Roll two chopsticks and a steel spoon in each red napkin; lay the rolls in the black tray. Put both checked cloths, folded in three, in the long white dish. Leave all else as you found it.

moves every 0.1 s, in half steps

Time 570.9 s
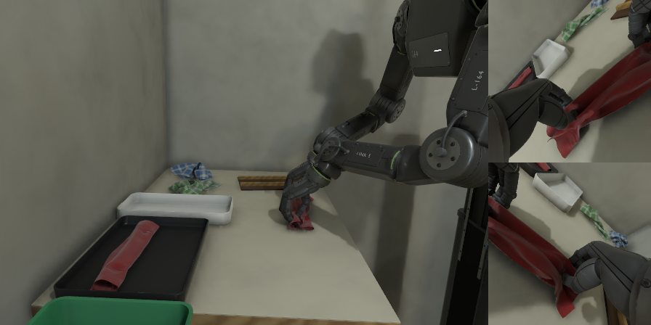C514 R542589508501600496401501514007t513534601i518552604m503554604r489552602l477554592e621521553 L535589469503600503599498486002t514464601i517451604m504450604r489450603l477450592e592531397

Rt501503499m500498499r500498500 Li500504499
Rm500498500r500498500l500498500 Lt500498500i500503499
Rt500502500i499496499m500498500r500498500l500498500 Lt500496499i500504499
Rt499499501i499498499 Lm500502500
Rt500501500i500497499r500498500l500498500 Lt500496499r501503500l500501500
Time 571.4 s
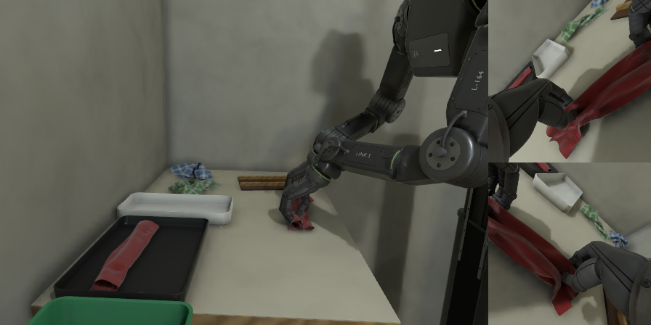C514 R542589508501600496401501514003t514536601i517551604m504552604r489549602l477551592e621521553 L535589469503600503599498486000t514464601i518451605m504450604r489451603l477452592e592531397

Rt500502500i500496499m500498500
Rt500503499i500495499 Li499505498
Lt500495498m500502499r500503499l500501500
Rt500503499m500498499r500498500l500499500
Ri500495498
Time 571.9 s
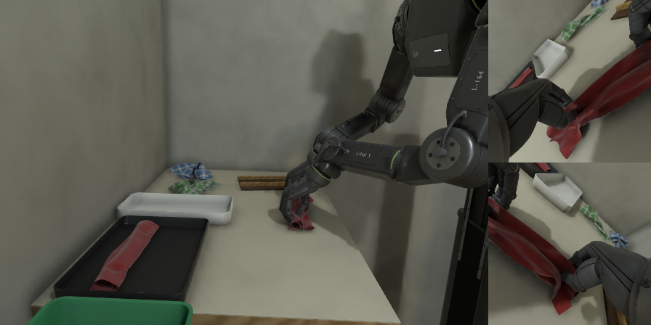C514 R542589508501600496401501514001t514537601i518550605m503551605r489548603l477549592e621521553 L535588469503600503599498486000t513464602i517451604m504451604r489452603l477453592e592531397

hold
hold
R504500499 L504502499
R502498498 L504500499
R502492498500500498500 L504494499
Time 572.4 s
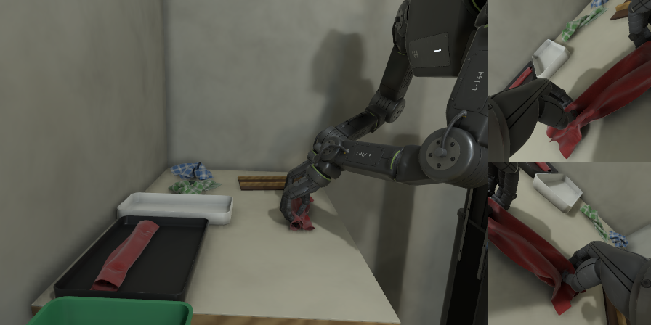C514 R542589508501600496401501514001t514537601i518549604m503551604r489548603l477549592e621521553 L535588469503600503599498486000t513464602i517451604m504451604r489452603l477453592e592531397

R502488498 L504490499
R502484498 L504486499
R502484500 L504484499
R500482498 L504484499r500501500
R500482498 L502484498e493496495
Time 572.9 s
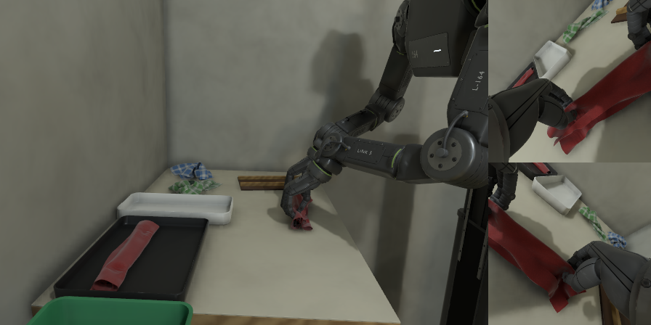C514 R542585508502600496401502514000t514537601i518549604m503550604r489547603l477549592e620520554 L536586469503600503599498486000t513464602i517451604m504451604r489454602l477453592e593531397

R500482498 L502484498
R500484498t500504499 L502484498500500502500
R500486498 L502486498
R500488498m500498500 L502488498
Rl500499500
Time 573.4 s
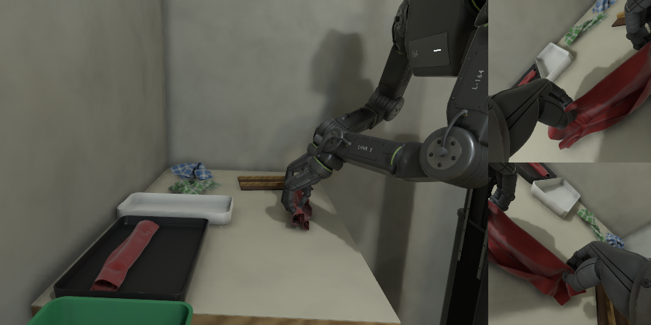C514 R542583508502600496401502514000t513537602i518549604m503550604r489547603l477549592e620519555 L536583469502600503599499486000t513464602i517451604m504451604r489454602l477453592e592531396

Ri499495499 L502496498
Rr500499500
Rt500505498m500498499
Ri500494498l500499500
Rr500499500
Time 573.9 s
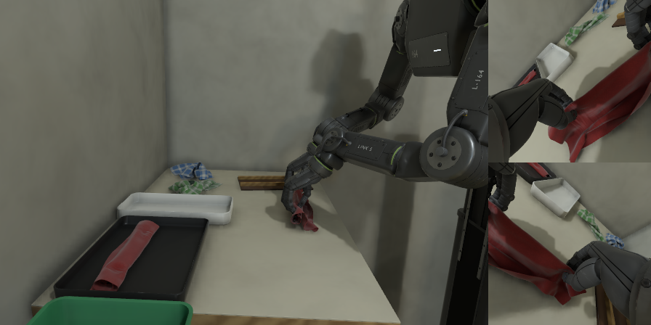C514 R542582508502600496401502514000t513537602i517549605m503549604r489546603l477548592e620519555 L536583469502600503599499486000t513464602i517451604m504451604r489454602l477453592e592531396

R502496498 L502496498
R502494500 L500494498
R500488500 L500488498
R498482500500500502500 L498480498
R496474500 L498474498500500502500
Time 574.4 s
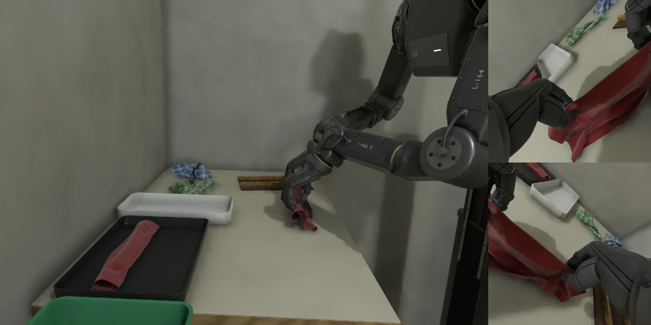C514 R542581508501600496401502514000t513537602i517549605m503549604r489545603l477547592e620519555 L536581469502600503599498486000t513464602i517451604m504451604r489454602l477453592e592531396

R496472500 L496472500
R496470500500500502500 L496472500500500504500
R496470500500500504500 L496470500
R496470498 L496470500
R496470498501500504500 L498470498502500502500
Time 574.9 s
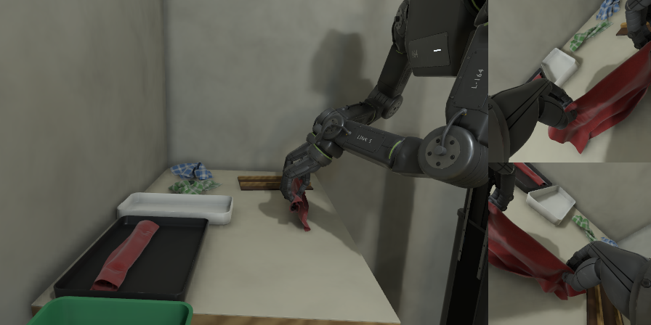C514 R540574509499600496401500514000t513537602i517549605m503549604r489545603l477547592e620517557 L534574469500600503599500486000t513464602i517451604m504451604r489454602l477453592e591531395

R496470500 L498470500
R496470500 L496470498502500502500
R496472500500498502500 L496470500500500504500
R496472500500500504500 L496472500
R496476500 L496474500
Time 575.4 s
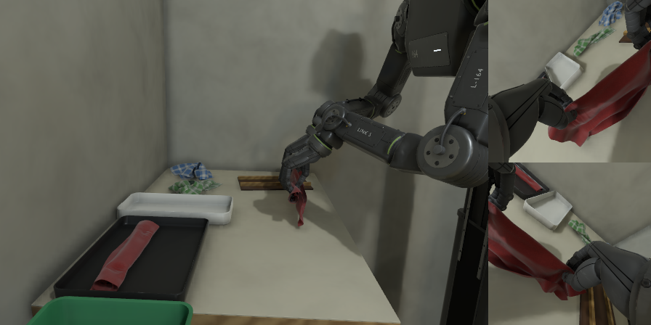C514 R539568509497600497401498514000t513537602i517549605m503549604r489545603l477547592e619516558 L533568469498600503599502486000t513464602i517451604m504451604r489454602l477453592e590530395

R498480498 L498480500502498502500
R500486498 L498486498
L500492498
L502496498500500500500
L502498498
hold
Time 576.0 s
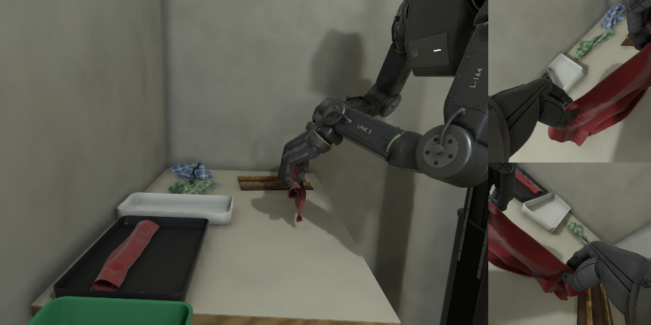C514 R539566509497600496401497514000t513537602i517549605m503549604r489545603l477547592e619516559 L533566469498600504599503487000t513464602i517451604m504451604r489454602l477453592e590530395

hold
hold
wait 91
B502503500
B507512500
B515524500
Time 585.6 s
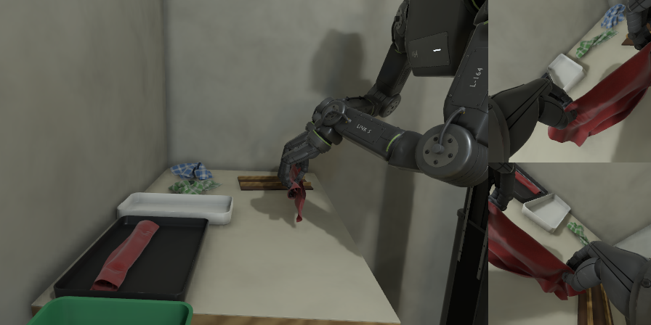C514 R538566508496600496401497514000t513537602i517549605m503549604r489545603l477547592e618516557 L532566468497600503599503487000t513464602i517451604m504451604r489454602l477453592e588530393

B522535500
B527543500
B531549500
B532550500
B530548500
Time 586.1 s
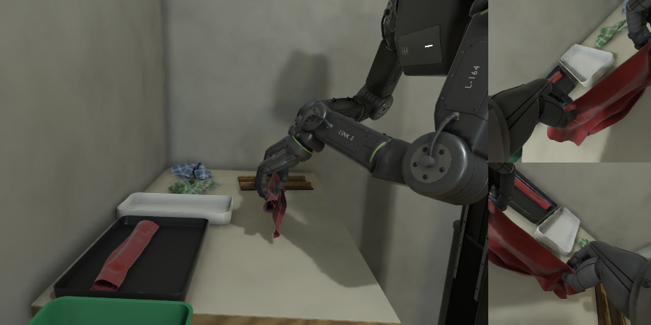C514 R521566483497600497401497514000t513537602i517549605m503549604r489545603l477547592e601516534 L515566444498600504599503487000t513464602i517451604m504451604r489454602l477453592e572530370

B526542500
B521534500
B514523500
B507511500
hold
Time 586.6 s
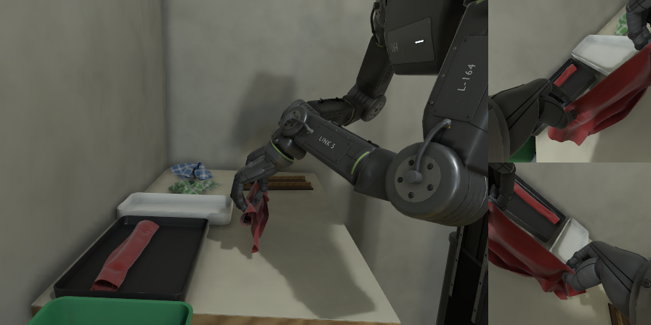C514 R510566468497600497401497514000t513537602i517549605m503549604r489545603l477547592e591516519 L504566428498600504599503487000t513464602i517451604m504451604r489454602l477453592e562530355

hold
hold
hold
R497498494
hold
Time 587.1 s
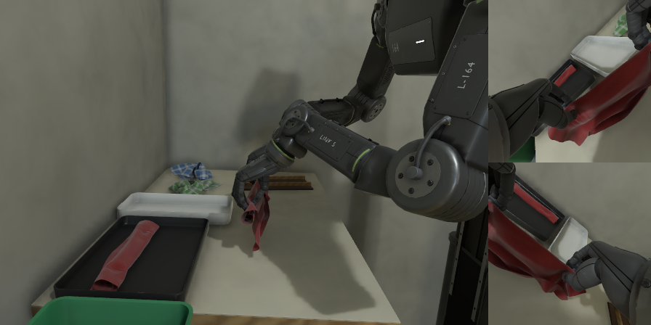C514 R510566469497600496401497514000t513537602i517549605m503549604r489545603l477547592e591516519 L505566429498600504599503487000t513464602i517451604m504451604r489454602l477453592e562530356

hold
hold
hold
hold
hold
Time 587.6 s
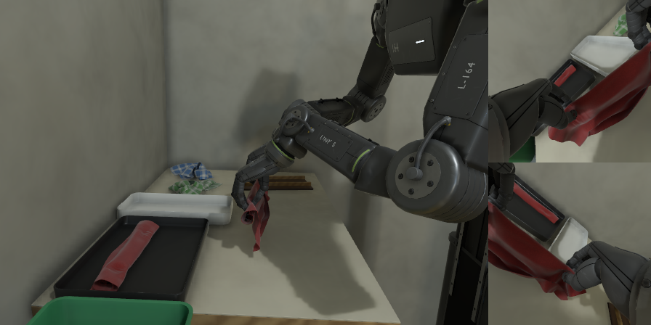C514 R511566469497600496401497514000t513537602i517549605m503549604r489545603l477547592e591516519 L505566429498600504599503487000t513464602i517451604m504451604r489454602l477453592e562530355

R497496494 L497496494
R493494491500500502500 L493494491500500502500
R485490488501500504500 L487490488501498504500
R480488485501498506500 L482488486501498506500
R474486481501498508500 L476486481501498508500
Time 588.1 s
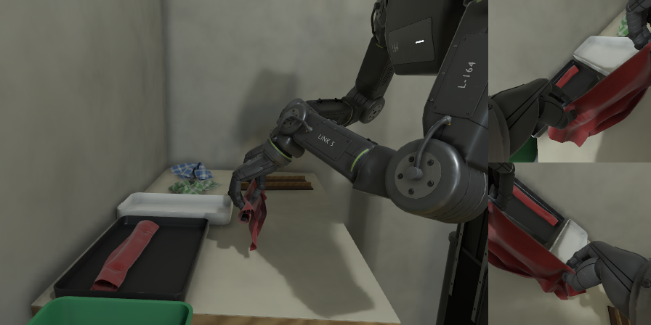C514 R508565468495600497401495514000t513537602i517549605m503549604r489545603l477547592e589517518 L503565428496600504599505487000t513464602i517451604m504451604r489454602l477453592e561530354

R469484476501498510500 L471484476501498510500
R463484471501498512500 L465484472501498512500
R458482469503498512500 L461484469503498512500
R456484466502498514500 L460484467503496512500
R454484468502498514500 L460486467502496514500
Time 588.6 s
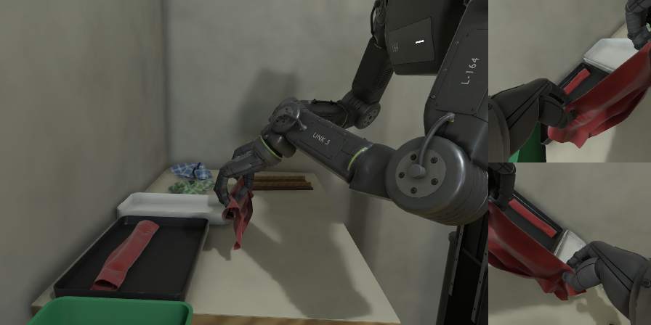C514 R499562462487599498402487512000t513537602i517549605m503549604r489545603l477547592e584521512 L495562422488599505599513489000t513464602i517451604m504451604r489454602l477453592e559529351

R454488468502498514500 L458488467502496514500
R454490468502496514500 L458490467502498516500
R454492466502496516500 L458492467500498516500
R454494466502498516500 L458494467500496516500
R456496466500498516500 L458496467502496516500e488490480
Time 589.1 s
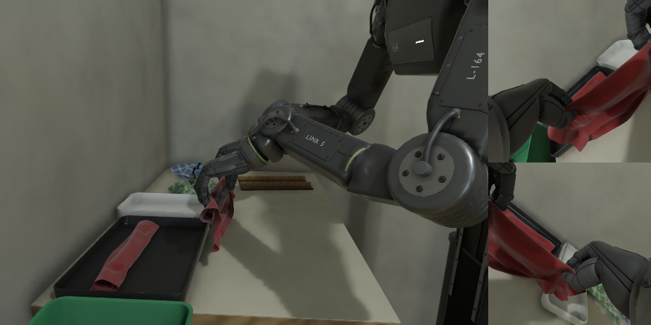C514 R489560455476597499403477510000t513537602i517549605m503549604r489545603l477547592e578525505 L485560415477597505597524491000t513464602i517451604m504451604r489454602l477453592e558527346

R454498468500498516500 L458498467502496516500
R454500468502498516500e470508468 L458502467502496516500
R454502468502498518500 L458504469502496516500
R456506468502498518500 L458508469502498516500
R456510468502498518500 L459510469502498518500
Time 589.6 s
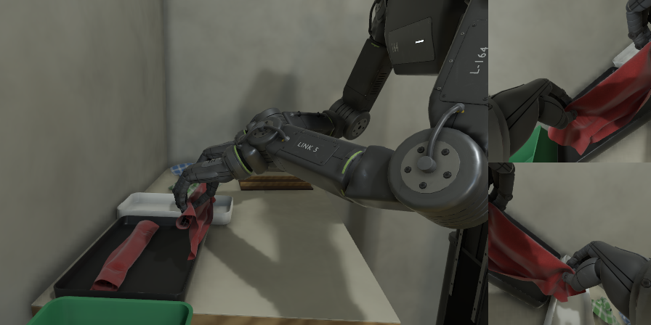C514 R478561449465594499407465508000t513537602i517549605m503549604r489545603l477547592e573527497 L475561409465594506594535494000t513464602i517451604m504451604r489454602l477453592e556526343

R456512468500498518500 L460512467500496518500
R456514468500498518500 L461514469500496518500
R455516470500498518500 L461518469502496518500
R457520471502498516500 L461520471502496516500
R461520473502498516500 L463520473502498516500
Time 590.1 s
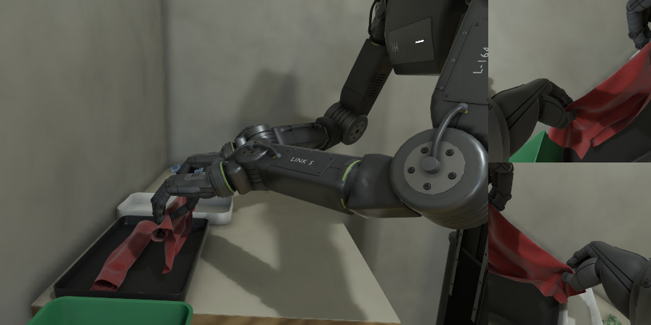C514 R467564442453588499412454507000t513537602i517549605m503549604r489545603l477547592e568529488 L465564402454588506588547497000t513464602i517451604m504451604r489454602l477453592e557526343

R463518475500498516500 L467520476500498514500
R468516478500498514500 L472518478500498514500
R476516481501498512500 L478514481501498512500
R484512486 L484512486501498510500
R489508491499498506500 L489508491
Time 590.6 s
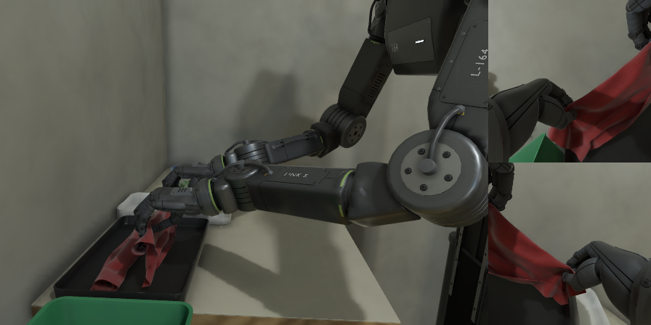C514 R460568437445584499416445505000t513537602i517549605m503549604r489545603l477547592e565529480 L459568397445584505584555498000t513464602i517451604m504451604r489454602l477453592e557526345

R493504495 L495504495500498504500
hold
hold
hold
hold
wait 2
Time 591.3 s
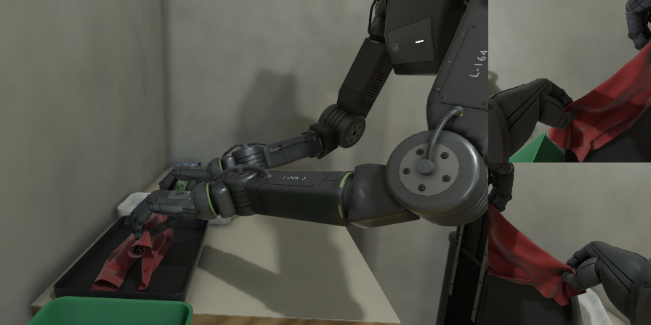C514 R459569437444583499417444505000t513537602i517549605m503549604r489545603l477547592e564529479 L458569397444583505583556499000t513464602i517451604m504451604r489454602l477453592e557527346

R502498502 L502498502
hold
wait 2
R500502500500500502500 L500502500
R496508500501500504500 L496506500500500502500
R492514501501502504500 L490512499501500504500
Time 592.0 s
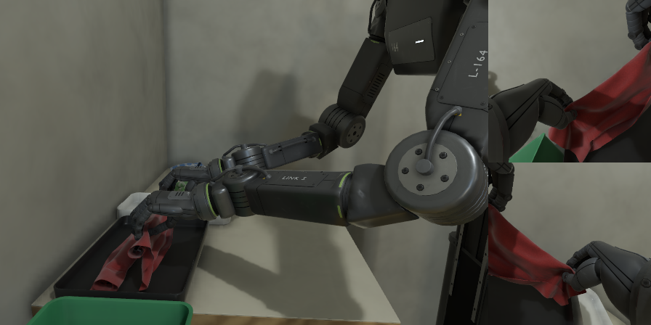C514 R459569437443582499418444505000t513537602i517549605m503549604r489545603l477547592e564529478 L457569397444583505583556499000t513464602i517451604m504451604r489454602l477453592e556527346

R488520501501502504500 L488518499501500506500
R490528499500500504500 L490528499e488500517
R494536499500500504500 L496536500
R500540500 L502540500500500502500
R506542501 L512540499
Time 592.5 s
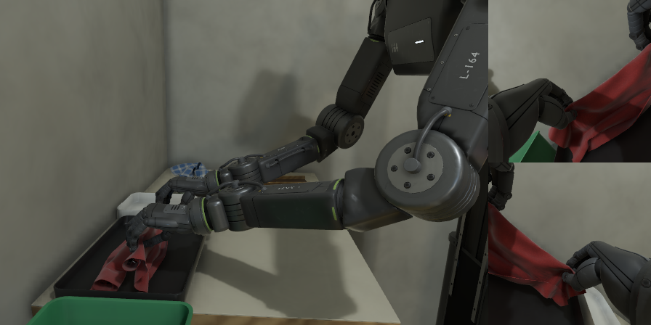C514 R456576437441581500419441505000t513537602i517549605m503549604r489545603l477547592e561529474 L455575397442581505581559499000t513464602i517451604m504451604r489454602l477453592e555527350

R518536500 L524532501
R530528500 L534524498
R540520499 L540518499500500498500
R545516497500500496500 L543516497499500494500
R543514497501500492500e525508513 L538516499499500490500
